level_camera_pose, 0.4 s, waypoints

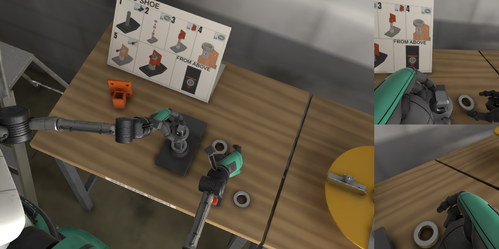R 188 1299 596, -21 69 69, 96 0 29, 51, tips 15 2 125, 15 91 126, 6 44 74, -10 40 66, -21 39 60. L 39 1203 616, 66 73 -16, -24 0 -97, 30, tips 16 -15 124, 15 -76 125, 6 -45 63, -10 -43 56, -22 -42 51. Base. Camera 1344, 4 88 47, 100 -5 0
R547825399479569569596500529051t500500500i500500500m500500500r500500500l500500500 L510801404566573484476500403030t500500500i500500500m500500500r500500500l500500500 B500500500

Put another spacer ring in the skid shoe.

R547825399479569569596500529052 L510818404567573484476501403015t502470493i503529492l501501501
